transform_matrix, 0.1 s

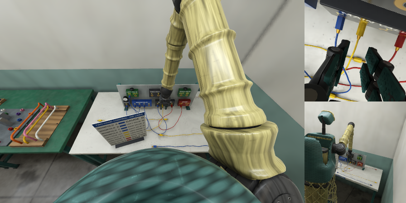R 636 -274 164, 15 -4 -99, -27 -96 0, 30. Base. Head -16 49. Camera 125 -22 872, 63 -18 -75, -28 -96 0
matrix: 0.952 -0.266 0.151 0.636 -0.263 -0.964 -0.043 -0.274 0.157 0.001 -0.988 0.164; gripper: 0.030
base: 0.000 0.000 0.000
head: -0.283 0.853

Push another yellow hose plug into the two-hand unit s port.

matrix: 0.953 -0.266 0.147 0.635 -0.263 -0.964 -0.041 -0.276 0.152 0.001 -0.988 0.169
